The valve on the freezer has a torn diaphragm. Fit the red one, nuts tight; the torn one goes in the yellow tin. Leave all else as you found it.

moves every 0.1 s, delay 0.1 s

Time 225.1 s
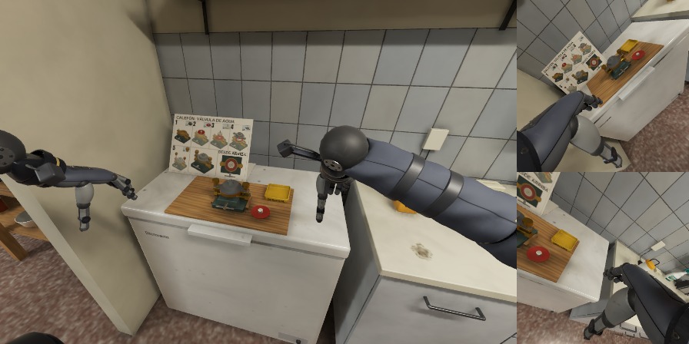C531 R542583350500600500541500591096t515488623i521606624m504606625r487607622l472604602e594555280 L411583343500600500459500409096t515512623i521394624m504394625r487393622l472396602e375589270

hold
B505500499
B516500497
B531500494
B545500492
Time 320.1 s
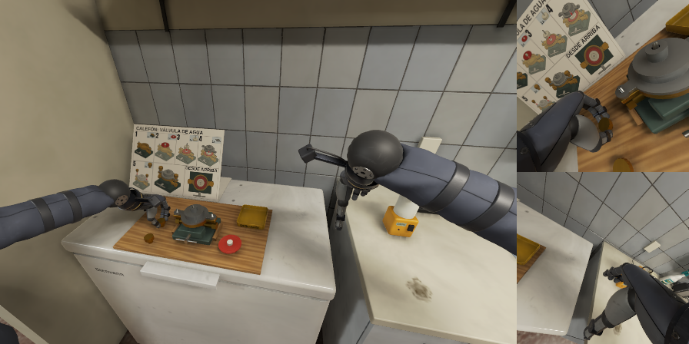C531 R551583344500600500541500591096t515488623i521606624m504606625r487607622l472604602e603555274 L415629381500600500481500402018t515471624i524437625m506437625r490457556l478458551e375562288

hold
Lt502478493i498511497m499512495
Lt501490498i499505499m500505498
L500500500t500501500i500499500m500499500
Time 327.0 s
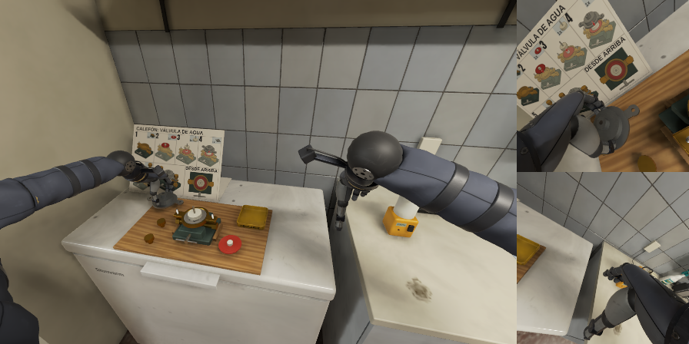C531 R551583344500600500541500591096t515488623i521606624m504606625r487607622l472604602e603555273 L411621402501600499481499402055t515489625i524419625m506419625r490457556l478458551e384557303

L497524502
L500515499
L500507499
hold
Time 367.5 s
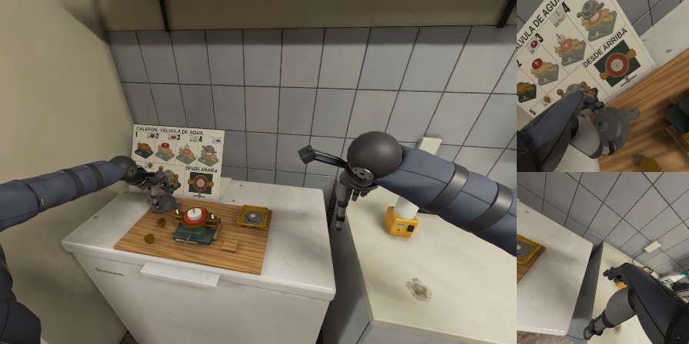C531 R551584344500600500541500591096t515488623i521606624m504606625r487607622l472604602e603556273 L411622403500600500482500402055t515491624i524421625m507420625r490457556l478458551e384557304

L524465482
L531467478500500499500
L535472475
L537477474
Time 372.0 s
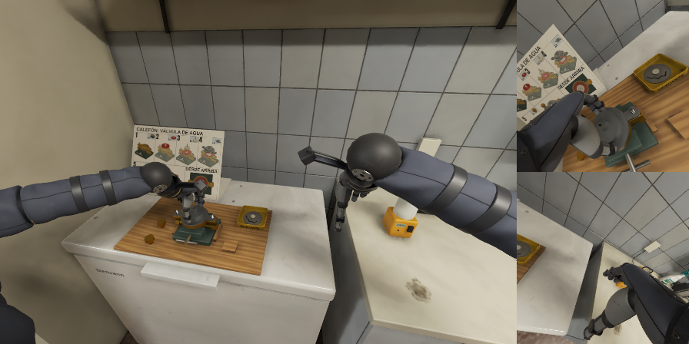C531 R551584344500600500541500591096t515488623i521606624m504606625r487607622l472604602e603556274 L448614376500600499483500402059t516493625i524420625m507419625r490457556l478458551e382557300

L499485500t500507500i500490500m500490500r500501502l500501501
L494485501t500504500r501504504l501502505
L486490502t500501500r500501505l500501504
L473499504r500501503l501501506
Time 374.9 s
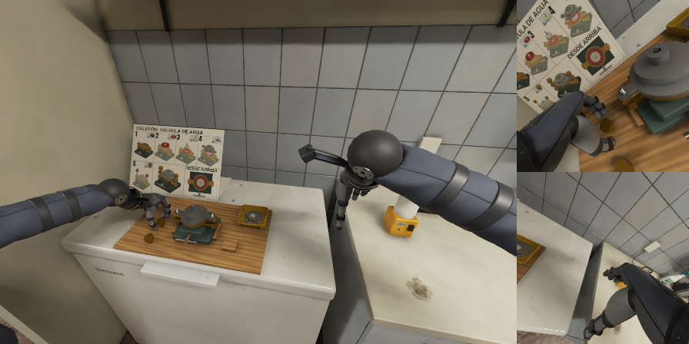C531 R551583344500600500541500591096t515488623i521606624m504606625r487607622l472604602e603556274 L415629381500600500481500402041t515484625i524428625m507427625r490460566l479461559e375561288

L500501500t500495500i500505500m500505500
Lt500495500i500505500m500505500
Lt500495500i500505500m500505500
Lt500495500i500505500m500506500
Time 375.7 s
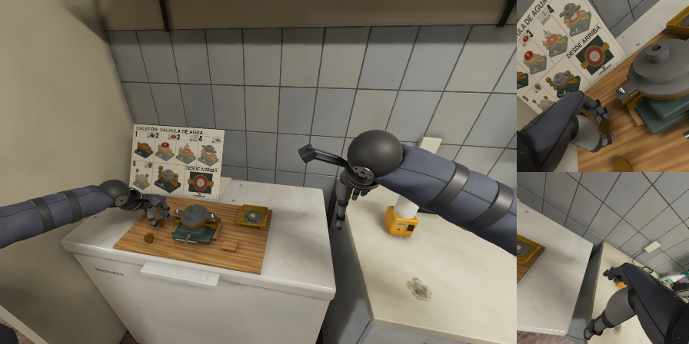C531 R551583344500600500541500591096t515488623i521606624m504606625r487607622l472604602e603556274 L415629381500600500481500402022t515476625i524439626m507439626r490460566l479461559e375561288

Lt502479494i498505497m499506496r500500497
Li499508497m499508496l501500497
L501498500i498510497m500509496r500500497
L501496500t501483495r500500497l501499498
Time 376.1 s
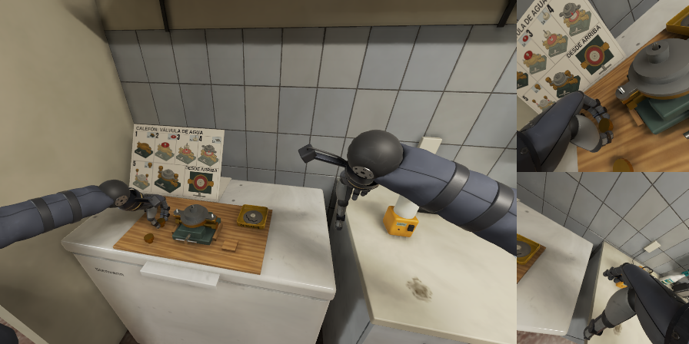C531 R551583344500600500541500591096t515488623i521606624m504606625r487607622l472604602e603556274 L415629381500600500481500402019t516473624i524438625m506438625r490460563l479461557e375561288

L500493500l500500498
L500491499r500500497l500500498
L500489499
L500488500r500499497l500499498
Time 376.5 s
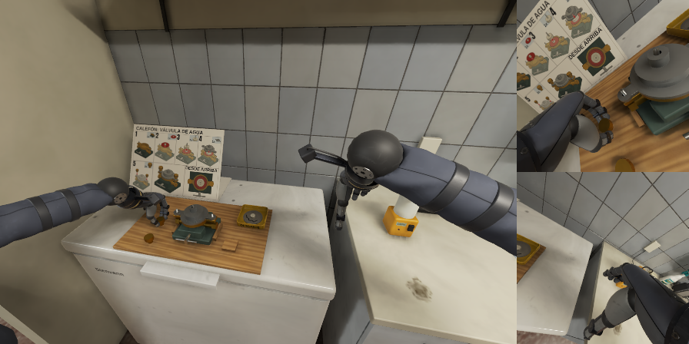C531 R551583344500600500541500591096t515488623i521606624m504606625r487607622l472604602e603556274 L415627381500600500481500402019t515473624i524439625m506438625r490460560l479460555e374561287

L500492500
hold
Lr499499498l500499498
hold
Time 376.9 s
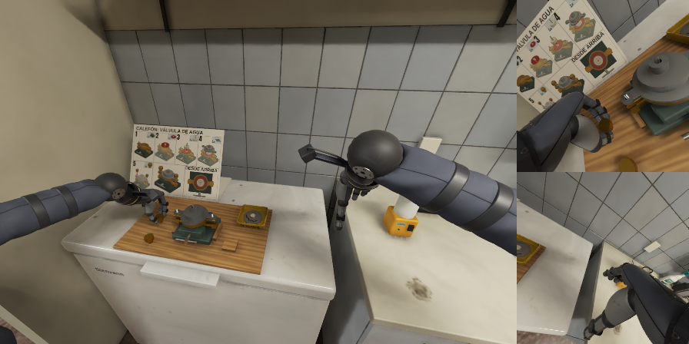C531 R551583344500600500541500591096t515488623i521606624m504606625r487607622l472604602e603556274 L415624381500600500481500402019t515473624i524439625m506439625r490459557l479459552e374561286

L500499500500499500500
L502495500500492500500r500498499
L504490500499483500500
L506486499499472500500
L508483499500462501500
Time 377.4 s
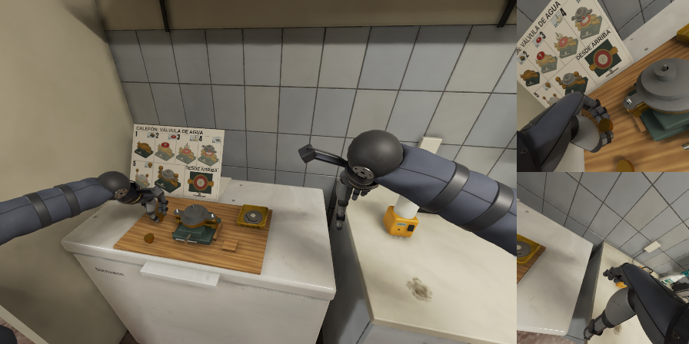C531 R551583344500600500541500591096t515488623i521606624m504606625r487607622l472604602e603556274 L416622381500600500493500400019t515473624i524439625m506439625r490457556l478459551e375561287

L509483499500455501500
L509484499500451500500
L509485499500450500500
L510486499500449501500e532478542
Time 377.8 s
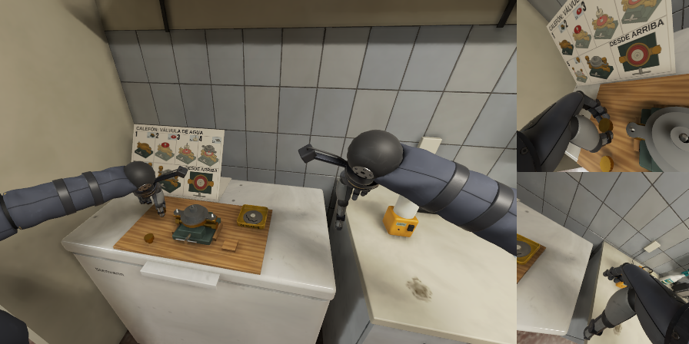C531 R551583344500600500541500591096t515488623i521606624m504606625r487607622l472604602e603556274 L419615381501600500554500416019t515473624i524439625m506439625r490457556l478459551e380558297

L511487499499449501500e537477543
L511485499499449501500e538481538
L513489497499450500500e538490534
L514489498499451500500e538493530
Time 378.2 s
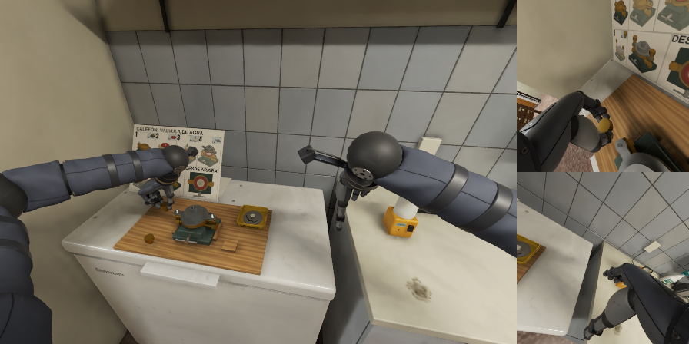C531 R551584344500600500541500591096t515488623i521606624m504606625r487607622l472604602e603556274 L423610380500600501597500475019t515473624i524439625m506439625r490457556l478459551e394551314

L516492497499453500500e537490525
L517493498499458500500e534488520
L515496498500469500500t500482495i499509497e526490514
L511500498500479500500e517494508
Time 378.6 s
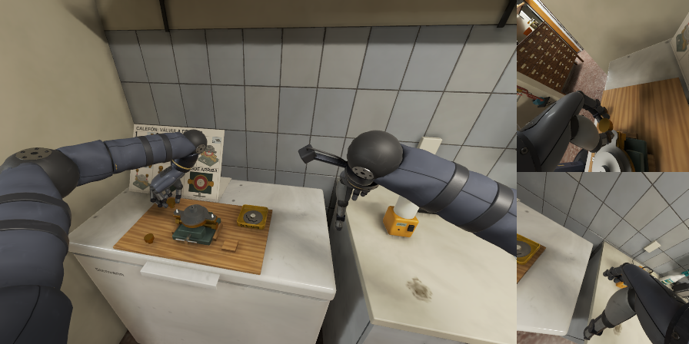C531 R551583344500600500541500591096t515488623i521606624m504606625r487607622l472604602e603556273 L430606379500600500591500543019t515473624i524439625m506439625r490457556l478459551e409546325

L505501499500489500500
hold
hold
hold
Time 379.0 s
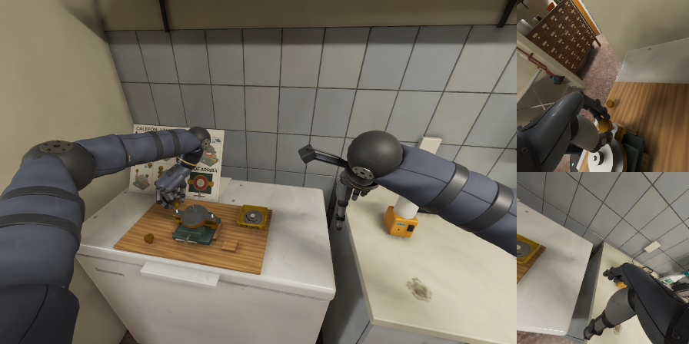C531 R551583344500600500541500591096t515488623i521606624m504606625r487607622l472604602e603556274 L433606379500600500580500560019t514473624i524439625m506438625r490457556l478459551e414545327

L500504498
L500508498
L499508498
L499506499
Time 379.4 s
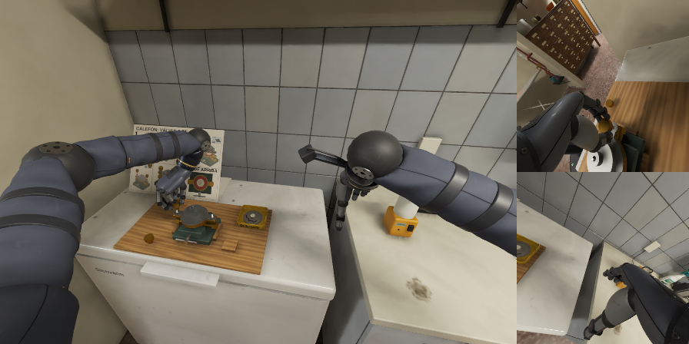C531 R551583344500600500541500591096t515488623i521606624m504606625r487607622l472604602e603556274 L433608378500600500580500559019t514473624i524439625m506438625r490457556l478459551e414546327

L500505499
L501503500500502500500
L500501499500509500500
L500501499500520500500t502482495
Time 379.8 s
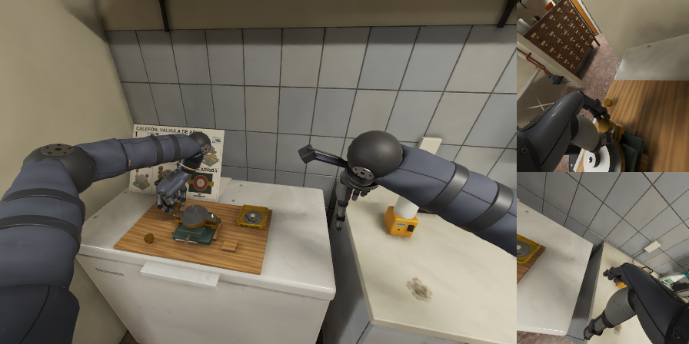C531 R551583344500600500541500591096t515488623i521606624m504606625r487607622l472604602e603556274 L432610378500600500581500559019t514473624i524439625m506438625r490457556l478459551e413547327

L500501500500534500500
L500501500500545500500e478495486
L500501499500552500500
L500501499500555500500e466499475
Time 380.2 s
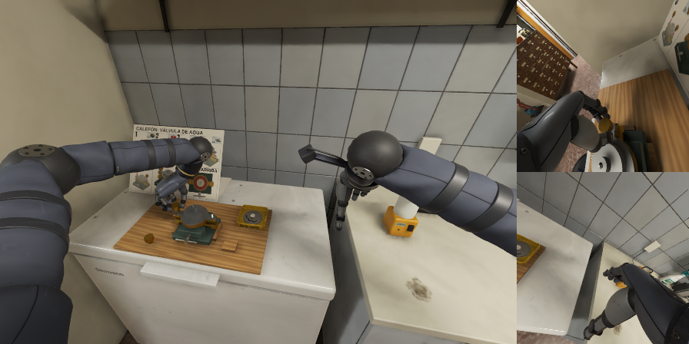C531 R551583344500600500541500591096t515488623i521606624m504606625r487607622l472604602e603556274 L432610378500600500599500517019t515473624i524439625m506439625r490457556l478459551e407545323

L500501499499556500500
L501501499499557500500
L500501498500557500500
L500501498500557499500
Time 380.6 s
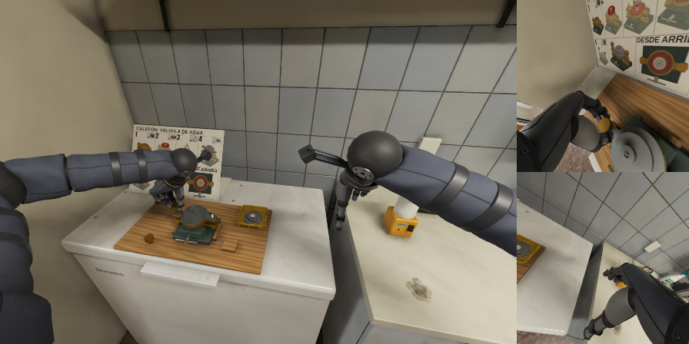C531 R551583344500600500541500591096t515488623i521606624m504606625r487607622l472604602e603556274 L432610378500600499579500439019t516473624i525439625m506439625r490457556l478459551e392547311

L500501498500555500500
L500501498500552500500
L500501498500548500500
L500501498500545499500t500484496i497511497
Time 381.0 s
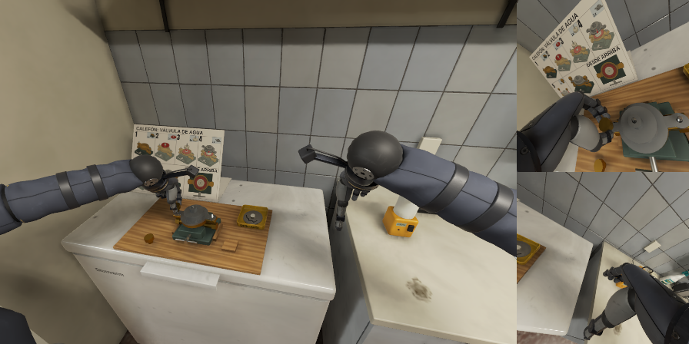C531 R551583344500600500541500591096t515488623i521606624m504606625r487607622l472604602e603556274 L433610378499600499511499401019t516472624i525438625m506438625r490457556l478459551e379557296

L500501498500543499500
L499502498500541499500
L499502498500540500500
L499502498500541500500
